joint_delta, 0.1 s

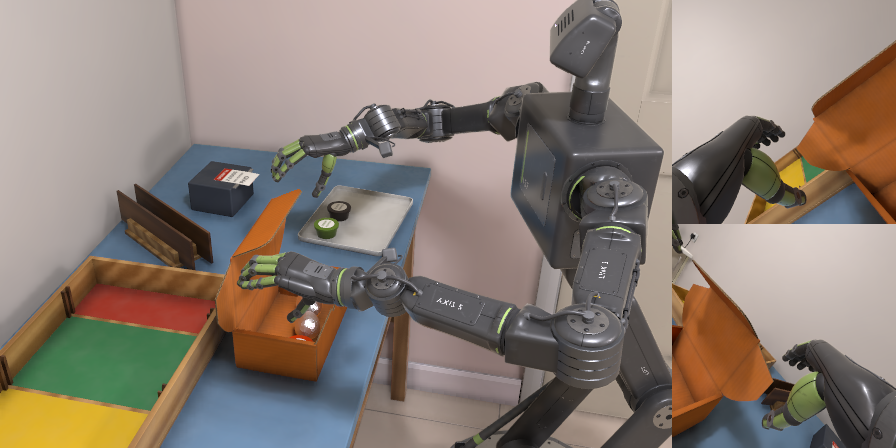R joints 47 53 -42 124 25 -59 48, 551 -183 234, 54 12 -83, 81 20 55, 85, tips 15 -3 125, 21 97 126, 4 97 126, -12 98 122, -28 98 106. L joints 78 65 -84 105 23 -16 63, 609 221 242, 60 -29 -74, -67 32 -67, 86, tips 15 4 124, 21 -98 126, 4 -97 125, -13 -98 121, -27 -95 107. Torso joints 476. Base. Camera 581 1249 996, -7 -85 -52, -100 8 -1

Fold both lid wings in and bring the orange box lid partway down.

R484479513460435558509501t500500500i500500500m500500500r500500500l500500499 L625465355406640577409501t500501500i500501500m500500500r500500500l499497499 B500500500
